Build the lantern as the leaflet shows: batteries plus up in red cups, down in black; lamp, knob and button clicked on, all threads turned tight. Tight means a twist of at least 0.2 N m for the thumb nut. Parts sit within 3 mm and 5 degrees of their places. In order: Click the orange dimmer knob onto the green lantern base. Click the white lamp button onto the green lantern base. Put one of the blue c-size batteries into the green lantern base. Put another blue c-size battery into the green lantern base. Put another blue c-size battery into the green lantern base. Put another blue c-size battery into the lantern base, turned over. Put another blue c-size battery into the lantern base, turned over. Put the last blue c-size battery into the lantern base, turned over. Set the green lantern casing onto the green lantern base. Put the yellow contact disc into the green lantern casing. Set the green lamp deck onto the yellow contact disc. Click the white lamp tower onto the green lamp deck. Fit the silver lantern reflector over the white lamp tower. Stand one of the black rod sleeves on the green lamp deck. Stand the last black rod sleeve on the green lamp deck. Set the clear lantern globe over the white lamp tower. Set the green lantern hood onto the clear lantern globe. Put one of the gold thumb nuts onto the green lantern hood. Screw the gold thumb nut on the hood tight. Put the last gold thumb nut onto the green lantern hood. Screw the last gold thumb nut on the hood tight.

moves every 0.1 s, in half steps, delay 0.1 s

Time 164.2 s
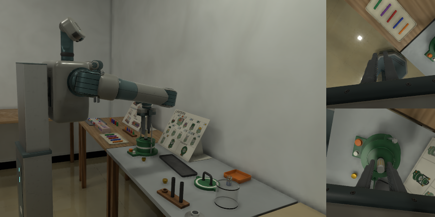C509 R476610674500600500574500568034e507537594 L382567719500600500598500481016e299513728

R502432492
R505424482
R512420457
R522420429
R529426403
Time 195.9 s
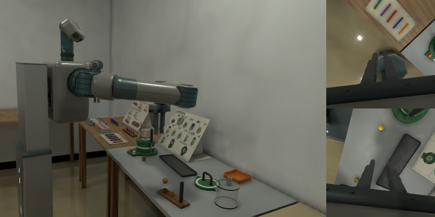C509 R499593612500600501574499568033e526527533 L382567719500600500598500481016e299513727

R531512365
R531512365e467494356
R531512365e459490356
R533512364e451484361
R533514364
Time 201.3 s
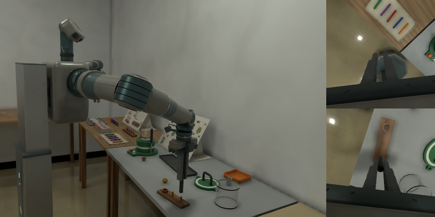C509 R525613511501600500574499568016e478517446 L382566719500600500598500481016e299514728

R464454608
R460460622
R457462626500500502500e581524564
R457462628e588520577
R457462628e590516587
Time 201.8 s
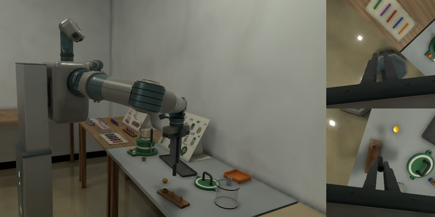C509 R517604534500600500574500567016e488520454 L382566719500600500598500481016e299513728

R457462628e589516595
R457462628e589512605
R457462628
R455462628
R455464628
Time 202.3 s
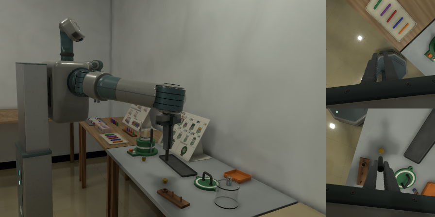C509 R509596561500600500574500567016e506523474 L382567719500600500598500481016e299513728

R455462628
R457462628e563498645
R457462628e554490649 Le502500500
R457462628e546484649
R457464626
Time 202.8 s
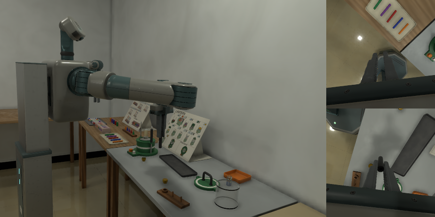C509 R500589588500600500574500567016e521523503 L382567719500600500598500481016e299512728

R457462626
R457462628
R457462628
R457462628
R457462626e491476640
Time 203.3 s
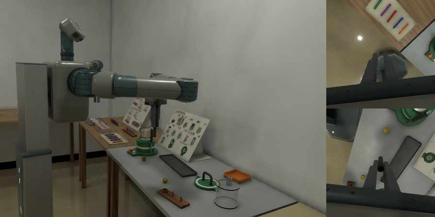C509 R492581614500600499574501567016e526520534 L382567719500600500598500481016e299513728

R457462626e483472639
R457462626
R457466626
R457468626
R457474628
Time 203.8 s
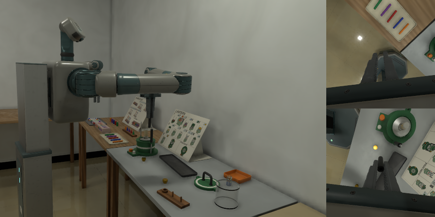C509 R483574641500600499574501567016e522515564 L382567719500600500598500481016e299513727

R457480630
R457486630
R457490630
R457494630
R459498626
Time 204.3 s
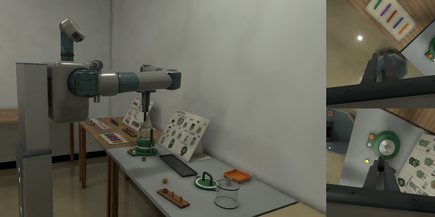C509 R474571668499600499574501567016e511512590 L382567719500600500598500481016e299513728

R462502618
R469514595
R481528561
R490532530
R500522508
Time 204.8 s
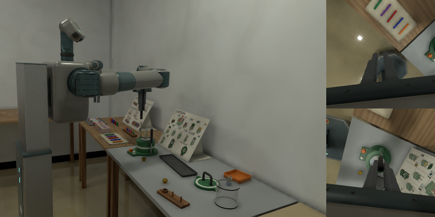C509 R467574689500600499574501567016e497512609 L382567719500600500598500481016e299513728

hold
hold
hold
hold
hold
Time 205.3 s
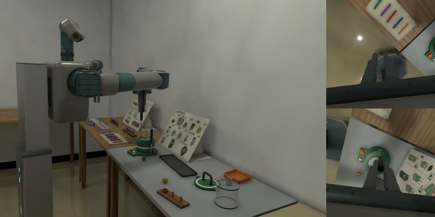C509 R467576690500600500574500568016e496514610 L382567719500600500598500481016e299513728

hold
R500498494
hold
R500498494
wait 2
R498500496
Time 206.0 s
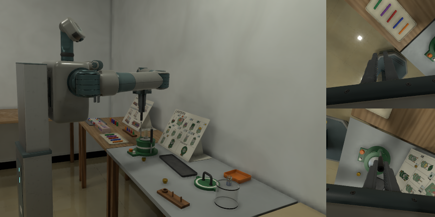C509 R467576689500600500574500567016e497514609 L382567719500600500598500481016e299513728

R498504498
R498508498
R498510498
R498510496
R500510496
R500510496
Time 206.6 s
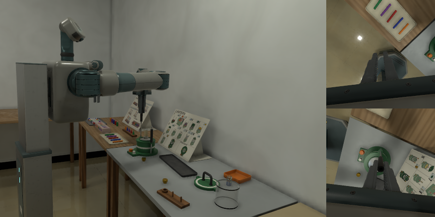C509 R467578690500600500574500568016e496515610 L382567719500600500598500481016e299513728

R500510496
R500508496
hold
hold
hold
